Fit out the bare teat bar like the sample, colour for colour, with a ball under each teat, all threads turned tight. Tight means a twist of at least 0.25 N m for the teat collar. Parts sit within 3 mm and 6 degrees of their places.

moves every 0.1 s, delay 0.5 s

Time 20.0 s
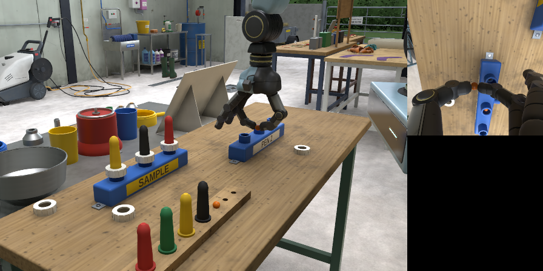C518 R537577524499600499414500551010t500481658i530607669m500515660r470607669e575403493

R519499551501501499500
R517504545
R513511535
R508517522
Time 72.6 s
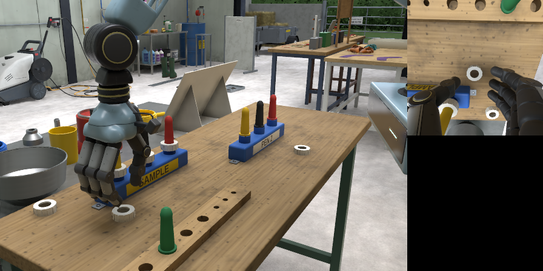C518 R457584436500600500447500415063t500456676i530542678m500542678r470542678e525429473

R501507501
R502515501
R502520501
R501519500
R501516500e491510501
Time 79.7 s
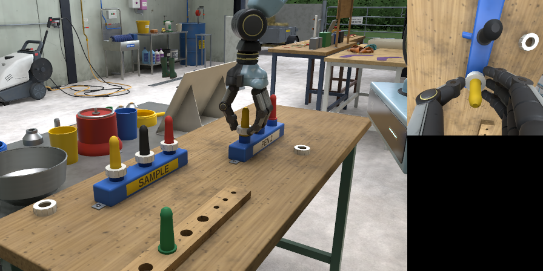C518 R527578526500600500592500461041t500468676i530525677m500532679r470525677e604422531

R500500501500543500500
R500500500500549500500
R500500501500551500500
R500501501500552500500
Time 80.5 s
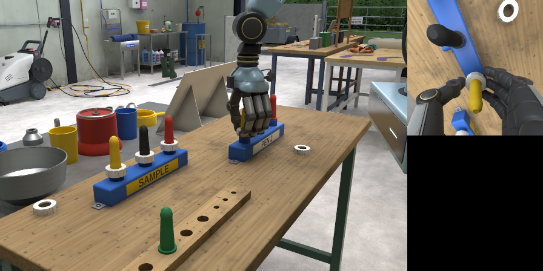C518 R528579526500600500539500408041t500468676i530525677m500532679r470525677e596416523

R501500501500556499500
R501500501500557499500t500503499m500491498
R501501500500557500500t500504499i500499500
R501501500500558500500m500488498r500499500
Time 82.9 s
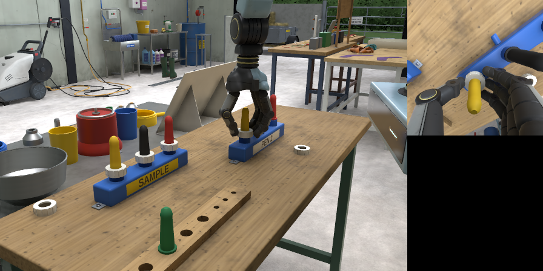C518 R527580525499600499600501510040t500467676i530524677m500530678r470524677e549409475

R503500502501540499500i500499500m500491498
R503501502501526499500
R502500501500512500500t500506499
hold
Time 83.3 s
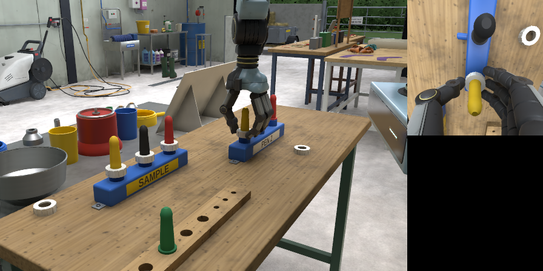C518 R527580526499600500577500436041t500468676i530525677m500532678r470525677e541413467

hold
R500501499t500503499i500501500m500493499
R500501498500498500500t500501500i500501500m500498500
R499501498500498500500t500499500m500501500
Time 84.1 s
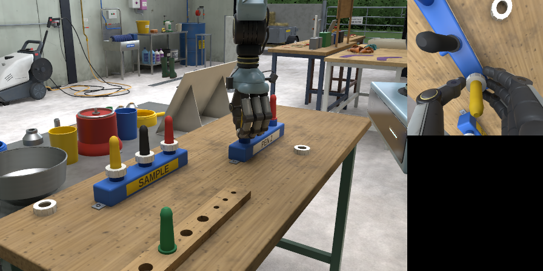C518 R527580526500600500546500411041t500469676i530525677m500533679r470525677e536415462

R500501499500455500500t500493499i500510500m500507499r500510500
R500501500500447500500t500493499i500510500m500505499
R500501500500444500500i500508501m500502500r500507501e521491523
R500500500499443500500t500499500m500499500
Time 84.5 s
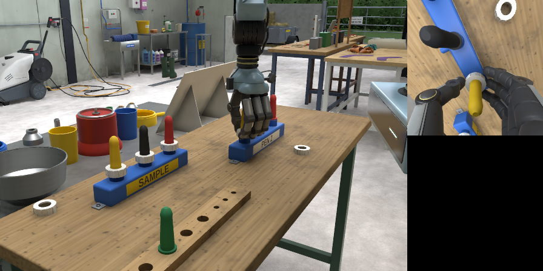C518 R527580526500600500556500417045t500466676i530526677m500534679r470526677e537415463

R500500500499442500500m500497500
R500501501500442500500r500501500
R500501500500441500500
R501501500499441500500
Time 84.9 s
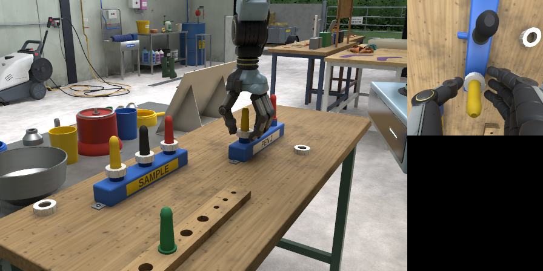C518 R527581526500600500593500463056t500461676i530534677m500540678r470534677e542412468

R500501500499440501500
R500500500499439501500
R500500500500438500500e522498522
R500500500500438500500
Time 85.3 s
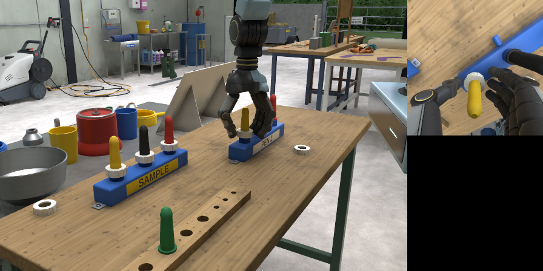C518 R527581526500600500585500553054t500460676i530537678m500537678r470537678e552409479

R500500500500439500500
R501500500499439501500
R500500500499438501500
R501500501499438500500
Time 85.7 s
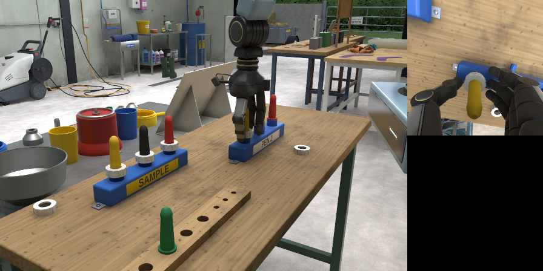C518 R527581526500600500514500599054t500460676i530537678m500537678r470537678e560408488

R500500500500439500500
R500500500500439500500
R501500500500440500500
R500500501500441500500
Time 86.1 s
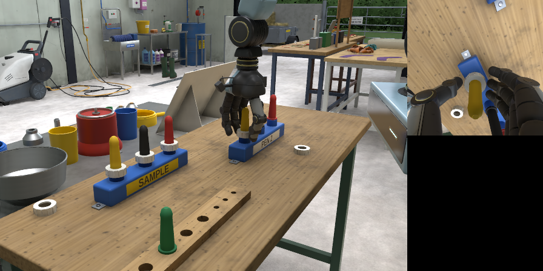C518 R527581526500600500433500574054t500460676i530537678m500537678r470537678e568408497

R500500500500441501500
R500500500499442501500
R501500500499443500500
R500500500500444500500
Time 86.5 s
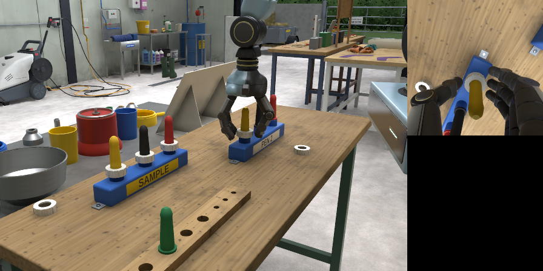C518 R528581526500600500400501496054t500460676i530537678m500537678r470537678e575409504

R500500499500444500500e522510522
R500500500500445501500
R501500501500447501500
R500500500500448500500
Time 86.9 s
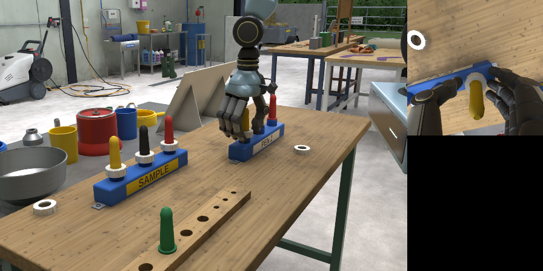C518 R528581526500600500435500424053t500460676i530537678m500537678r470537678e583412513

R500500499500449500500
R500500500500450501500
R501500500500451501500e521515520
R500500500500456501500
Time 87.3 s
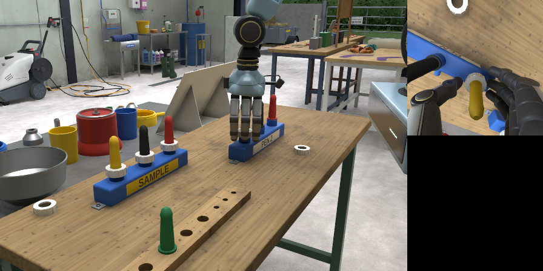C518 R528581526500600500508500400053t500460676i530537678m500537678r470537678e592416521

R500501500500463500500
R500500500501476500500
R500500500500489500500
hold
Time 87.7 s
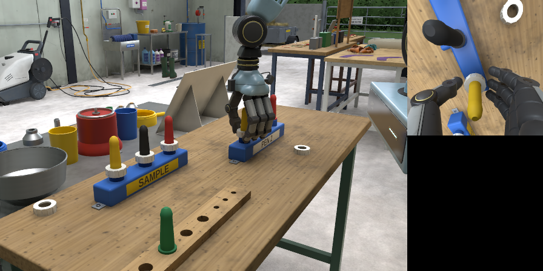C518 R528581526500600500572500430053t500460676i530537678m500537678r470537678e600421529

R500500500
Ri500499500r500499500
R499500499t500504500i500495500m500496500r500496500
R498500499500501500500t500507500m500495500r500495500
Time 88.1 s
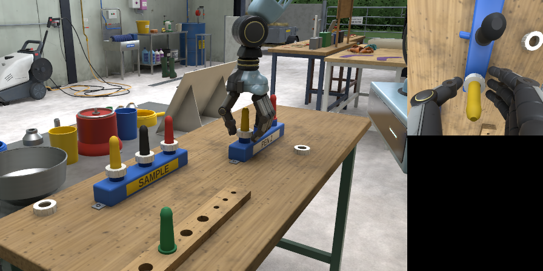C518 R528581526500600500592500461053t500460676i530537678m500537678r470537678e603424533

R498501499t500505500i500495500m500495500r500495500
R498500499501501500500t500505500i500495500m500495500r500495500
Rt500505500i500495500m500500501r500495500
R499500500500501500500t500501500i500499500m500499500r500499500
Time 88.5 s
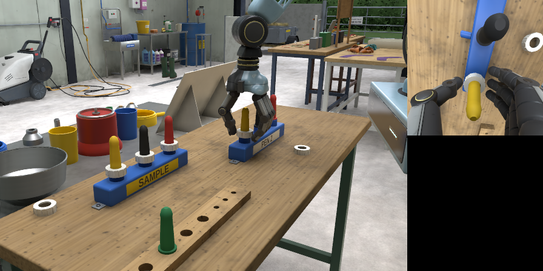C518 R528581526500600500592500461052t500461676i530536678m500536678r470536678e603425533

R500500501499507500500t500503499i500499499m500496499r500499499
R500500501500516500500t500507498i500497499m500493498r500497499
R500500500500529500500t500510497i500495499m500492498r500495499e491492490
R500500499500540500500i500496499r500496499
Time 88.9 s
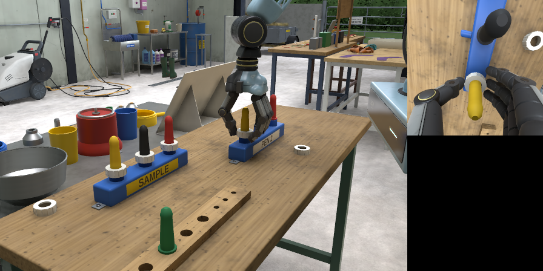C518 R527581526500600501592500460043t500467676i530529678m500533679r470530678e602424533

R501500500500547500500t500510498i500496499m500490498r500496499
R501500499500550500500
R500500499500551500500
R501500499500553500500t500509498e482489483
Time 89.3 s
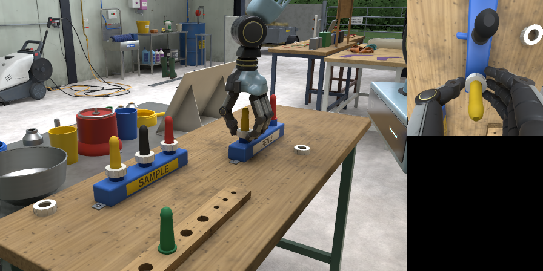C518 R527582526500600500581500441041t500469675i530526677m500533678r470527677e600423531

R500500499500553499500t500508498
R500500499499554500500t500507498m500491498r500501500
R500500499499555500500t500506498i500501500
R500500499500557500500r500501501
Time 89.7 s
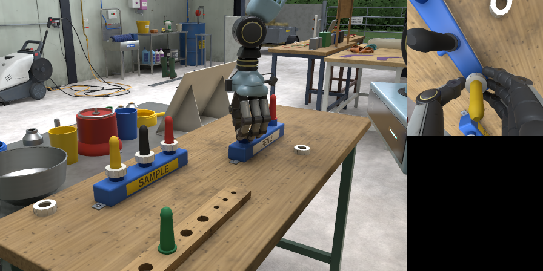C518 R527582526500600500525500403040t500470675i530523677m500533678r470524676e593417523

R500500499500558499500
R500500499500558499500
R500500499500558500500
R500500499500559500500
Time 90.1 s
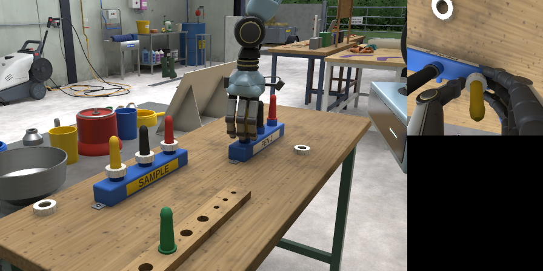C518 R528582526500600500451500413040t500469675i530523677m500533678r470524676e586413516

R500500499500560500500
R500500500500561499500
R499500500500562499500
R499500500500562500500
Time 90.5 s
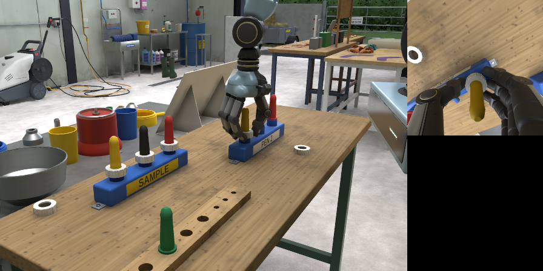C518 R528582526500600500403500477041t500469675i530524677m500533678r470525677e577410507

R500500500500562500500
R500500500500561499500e482500482
R500500500500561499500
R500500500500562499500
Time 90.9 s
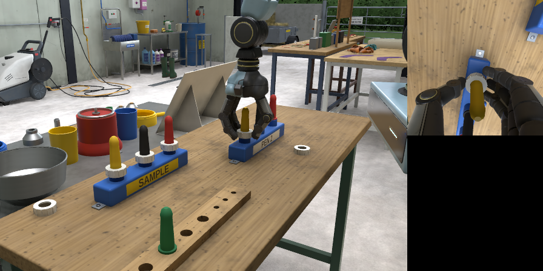C518 R528582525500600500419500559040t500469675i530524677m500533678r470525677e569408498

R500500501501562499500
R500500501501561499500t500508498i500499500r500499499
R501500500501561500500
R501500501500561500500
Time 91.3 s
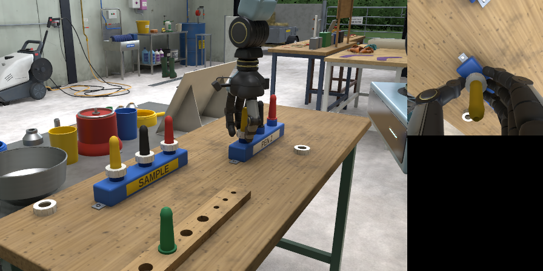C518 R527582525500600499483500598041t500469675i530524677m500533678r470525677e563408493

R501500501500561500500e481505482
R501500500500559499500
R501500500500558499500
R501500500500556499500
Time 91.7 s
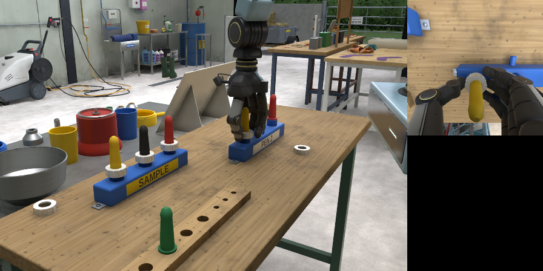C518 R527582525500600500573500569040t500469675i530523677m500533678r470524677e553409482

R501500500501555500500
R501500500501554500500e482509481
R501500500500549500500
R501500500500541499500
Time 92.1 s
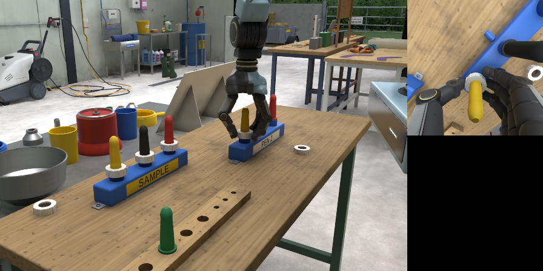C518 R526582526500600500600500491040t500469675i530523677m500533678r470523676e545412474

R501500500500528499500
R501500500500513500500
hold
hold
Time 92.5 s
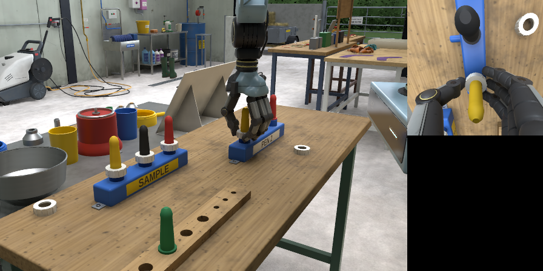C518 R527582526500600500566500425040t500469675i530523677m500533678r470523676e538415466

hold
R500500499t500503499m500496499
R500500499500499500500t500501500m500500501
R500500498500498500500t500499500i500501500m500501500r500501500
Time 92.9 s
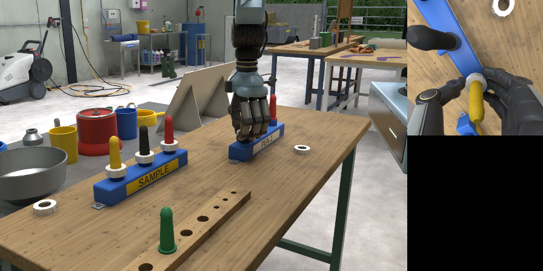C518 R527582526500600500545500411040t500469675i530523677m500533678r470523676e535417463

R500500498500497500500
R500500499500492500500t500499500i500502500m500501500r500502500
R500500499500484500500i500502500m500502500r500502500
R500500499500468500500t500496500i500506500m500505500r500506500
